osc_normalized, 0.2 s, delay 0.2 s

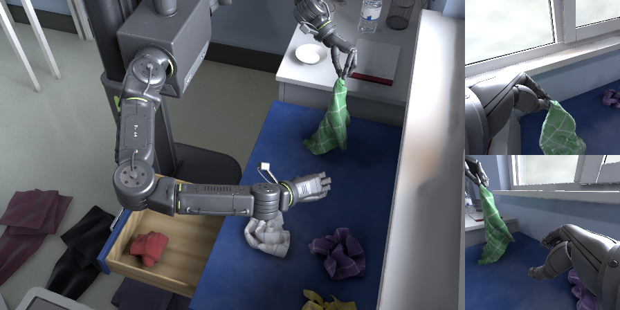R 541 -265 261, -3 69 -72, 90 32 28, 48, tips 13 9 105, 17 70 106, 3 70 105, -11 71 102, -23 72 92. L 560 12 387, 21 -53 -82, -97 -1 -24, 0, tips 12 -34 105, 18 -42 105, 2 -41 105, -11 -38 102, -24 -39 92. Base. Camera 606 -992 1217, -23 60 -77, 95 32 -3

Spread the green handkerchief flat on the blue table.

[-0.008, 0.023, 0.001, 0.137, 0.072, -0.033, -0.18, 0.000, 0.000, 0.000, 0.000, 0.000, 0.000, 0.000, 0.000, 0.000, 0.000, 0.000, 0.000, 0.000, 0.000, 0.000, -0.019, 0.001, 0.112, -0.077, -0.019, -0.065, 1.00, 0.000, 0.000, 0.000, 0.000, 0.000, 0.000, 0.000, 0.000, 0.000, 0.000, 0.000, 0.000, 0.000, 0.000, 0.000, 0.000, 0.000, 0.000]
